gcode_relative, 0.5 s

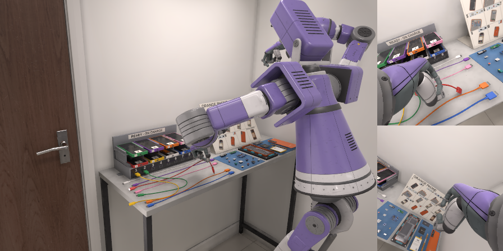R 400 -274 1331, 0 0 -100, 100 0 0, 11, tips 17 28 106, 17 66 108, 6 43 74, -10 40 66. L 386 195 926, -2 -29 -96, -100 2 2, 0, tips 18 -39 106, 19 -51 108, 7 -45 64, -10 -43 57. Base. Camera -479 1000 1428, 74 -61 -27, -63 -77 1

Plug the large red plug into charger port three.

T1 G91 G1 X0.0 Y0.0 Z0.0 A0.0 B0.0 C0.0 S11.6
